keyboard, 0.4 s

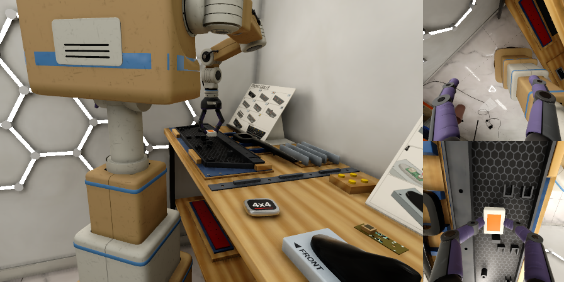R 6 251 1047, 2 100 -2, -94 1 -35, 31, tips 0 -24 145, 0 24 146. L -419 157 1035, 0 100 0, 95 0 -30, 126, tips 0 75 146, 0 -74 147. Base. Camera 328, 1 27 96, 100 -3 0

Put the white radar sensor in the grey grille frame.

R> a15 f17 w18 e1 x15
